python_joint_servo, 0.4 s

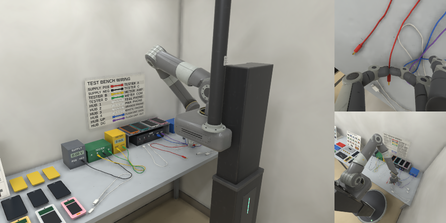R joints -9 67 -44 125 -68 -45 122, 397 -225 46, 4 -3 -100, 74 -67 5, 0, tips 0 -13 157, 30 106 170, 0 7 160, -30 107 169. Torso joints 877. Base. Camera -559 854 721, 71 -64 -30, -67 -74 1
arm.servo_j([-0.163, 1.172, -0.763, 2.180, -1.195, -0.785, 2.135])
arm.gripper.move(0.000)
arm.move_thumb(0.000, -0.013, 0.157)
arm.move_index(0.030, 0.106, 0.170)
arm.move_middle(0.000, 0.007, 0.160)
arm.move_ring(-0.030, 0.107, 0.169)
torso.move(0.877)
base.move(0.000, 0.000, 0.000)

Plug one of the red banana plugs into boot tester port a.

arm.servo_j([-0.273, 1.051, -0.870, 2.270, -1.323, -0.824, 2.148])
arm.move_thumb(0.000, -0.009, 0.155)
arm.move_index(0.030, 0.099, 0.174)
arm.move_middle(0.000, 0.001, 0.157)
arm.move_ring(-0.030, 0.100, 0.174)
